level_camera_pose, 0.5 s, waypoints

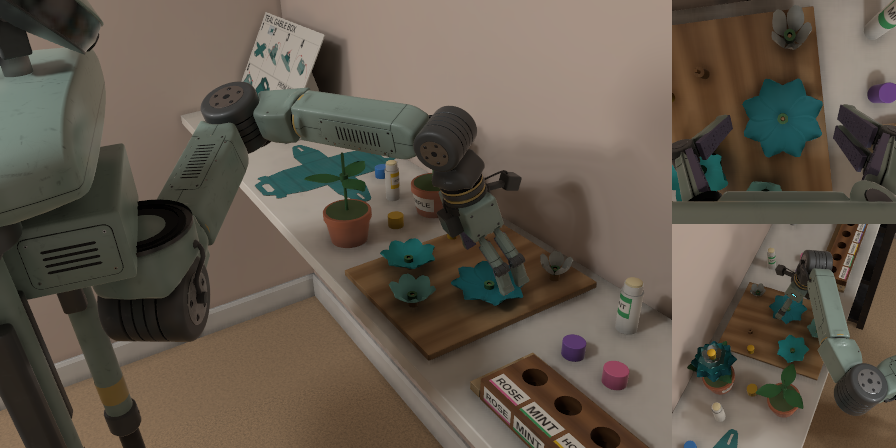R 198 566 827, 31 94 10, 33 0 -95, 120. Camera 633, -4 49 87, 100 9 0
R550641457531594510533500405120

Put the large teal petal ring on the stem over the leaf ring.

R550650457531594511533499406120
